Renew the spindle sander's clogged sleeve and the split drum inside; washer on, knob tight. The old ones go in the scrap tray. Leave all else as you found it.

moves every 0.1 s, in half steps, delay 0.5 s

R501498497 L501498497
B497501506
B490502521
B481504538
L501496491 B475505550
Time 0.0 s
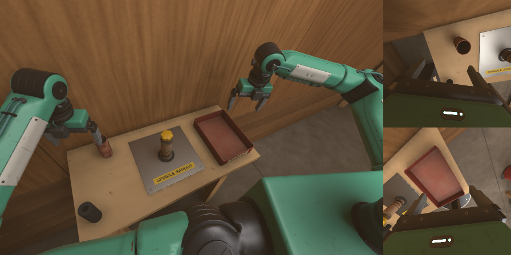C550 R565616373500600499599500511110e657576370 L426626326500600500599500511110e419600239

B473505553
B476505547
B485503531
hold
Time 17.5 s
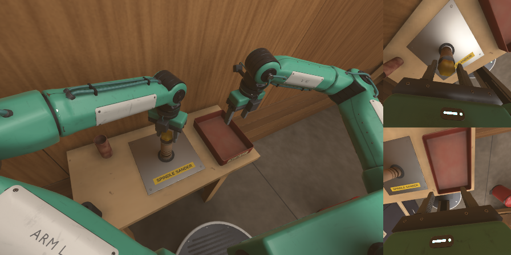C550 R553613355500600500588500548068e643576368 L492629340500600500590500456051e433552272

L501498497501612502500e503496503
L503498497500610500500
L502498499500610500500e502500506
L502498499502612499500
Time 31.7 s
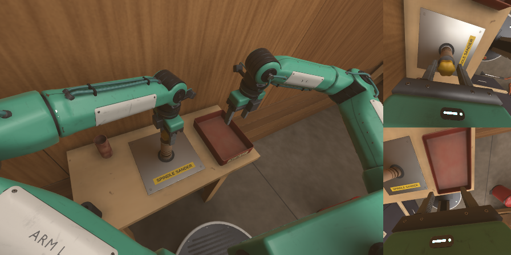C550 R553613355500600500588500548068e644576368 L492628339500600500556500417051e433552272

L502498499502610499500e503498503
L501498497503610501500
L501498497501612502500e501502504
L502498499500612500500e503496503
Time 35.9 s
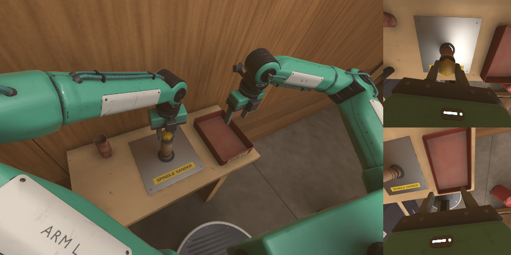C550 R553613355500600500588500548068e644576368 L492628340500600500590500544039e440540271

L506490498500438500500e511484503
L504496499500466500500
hold
L504498499499498498500
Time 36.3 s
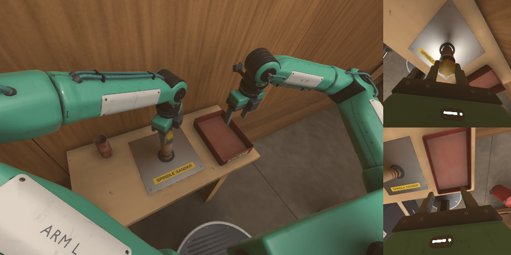C550 R553613355500600500588500548068e644576368 L492628340500600500540500592039e440540271

hold
hold
L504494499500510500500
L504490499500520500500
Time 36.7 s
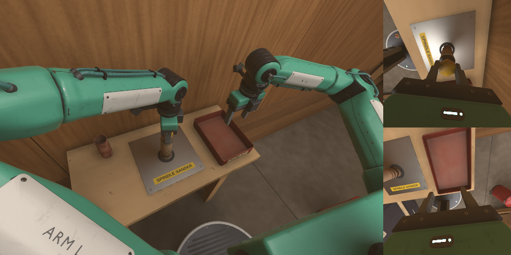C550 R553613355500600500588500548068e644576368 L492627340499600500483500599039e441537271

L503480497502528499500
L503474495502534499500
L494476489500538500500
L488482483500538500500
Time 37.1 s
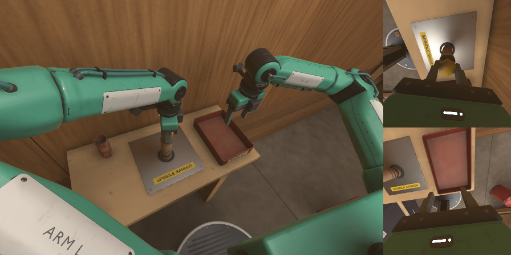C550 R553613355500600500588500548068e644576368 L492627340500600500482500598039e441537271

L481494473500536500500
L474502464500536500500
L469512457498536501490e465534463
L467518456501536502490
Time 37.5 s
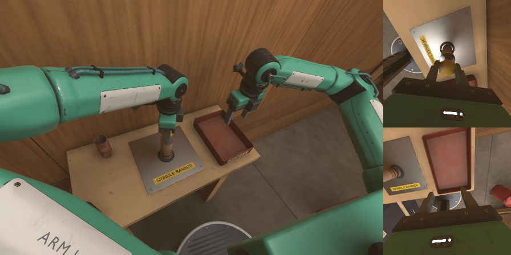C550 R553613355500600500588500548068e644576368 L492624340500600500498500600039e440538269

L466524454501538502490
R499498498 L466526454500538500500
R492500496 L467530456498536501500
R479500492 L467532456499536503500
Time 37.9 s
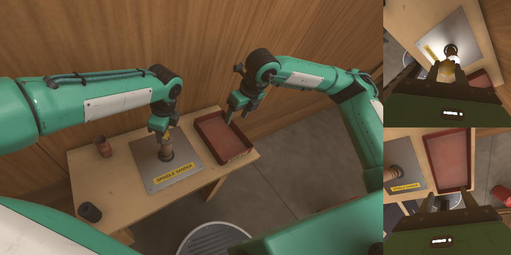C550 R553613355500600500588500548068e644576368 L488622334500600500529500596039e435541263

R456504487 L469532457501536502500
R432506480 L469532457500536500500
R416508475 L468536460500536500500
R407508472 L470538461500536500500e479552456
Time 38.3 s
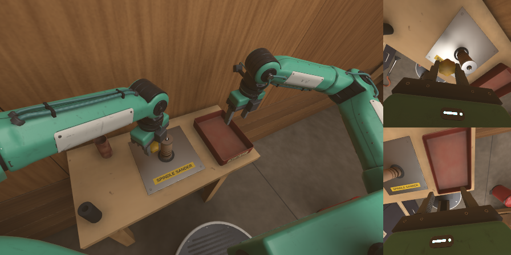C550 R553613355500600500588500548068e643576368 L481627325500600500555499584039e428549252

R403510473 L473540463499536503500
R403510473 L473540463499536503500
R403510473 L476542466500538500500
R403512473 L479544469500538500500
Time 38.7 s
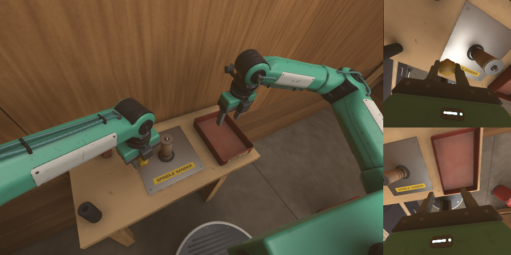C550 R546614354500600500588500548068e634576368 L475634317500600500573500569039e422558242

R407512474 L484542476500536500500
R414512475 L488538483500536500500
R431512481 L494532489501536502500
R449514485 L500526494501536502500
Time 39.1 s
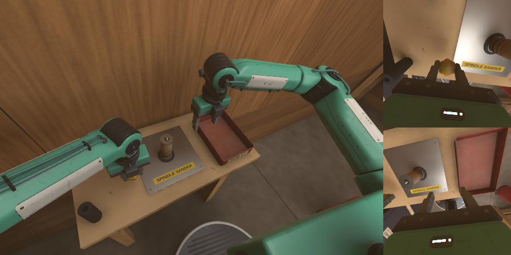C550 R525616348500600500588500548068e612576366 L468643309500600500589500546039e418568232

R470512491503500501500 L504518499500530500500
R486510496 L503512501500524500500
R497508497 L502508499500514500500
R501506497 L501506497500506500529
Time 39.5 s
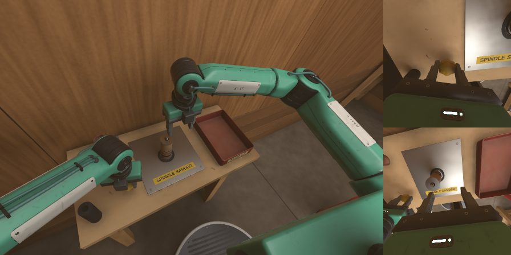C550 R504619342501600499588500548068e593577359 L464652303500600500598500520039e417576226

hold
hold
hold
hold
